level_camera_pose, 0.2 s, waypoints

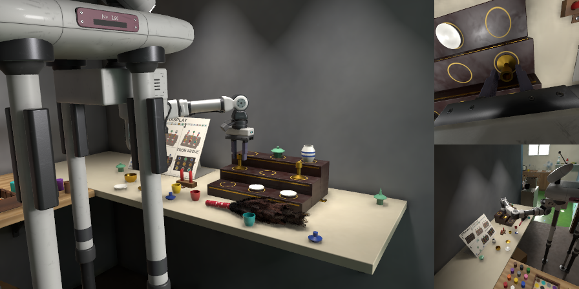R 87 344 1459, 0 100 0, -82 0 57, 37. Base. Camera 485, 0 20 98, 100 2 0
R522586615500600500418500557037 B500500500

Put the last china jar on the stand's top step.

R522583615
